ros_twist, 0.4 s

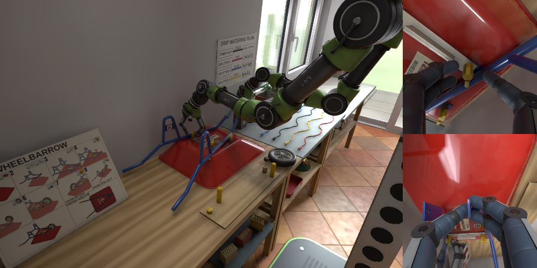R 608 -86 175, 0 38 -93, -100 0 0, 0, tips 0 -7 145, 12 6 145, -12 6 145. L 702 168 137, 2 -4 -100, 84 54 0, 34, tips 0 27 145, 12 -23 146, -12 -25 145. Base. Camera -59 967 730, 58 -66 -48, -75 -66 1

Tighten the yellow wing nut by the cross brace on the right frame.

right_twist: {linear: {x: 0.000, y: 0.000, z: 0.000}, angular: {x: 0.00, y: 0.00, z: 0.00}}
right_gripper: {position: 0.000}
right_thumb: {thumb_x: 0.000, thumb_y: 0.000, thumb_z: 0.000}
right_index: {index_x: 0.000, index_y: 0.000, index_z: 0.000}
right_middle: {middle_x: 0.000, middle_y: 0.000, middle_z: 0.000}
left_twist: {linear: {x: -0.001, y: -0.001, z: 0.001}, angular: {x: 0.02, y: 0.02, z: 0.11}}
left_gripper: {position: 0.025}
left_thumb: {thumb_x: 0.000, thumb_y: -0.007, thumb_z: -0.002}
left_index: {index_x: 0.000, index_y: 0.003, index_z: 0.000}
left_middle: {middle_x: 0.000, middle_y: 0.008, middle_z: 0.001}
cmd_vel: {linear: {x: 0.000, y: 0.000}, angular: {z: 0.000}}
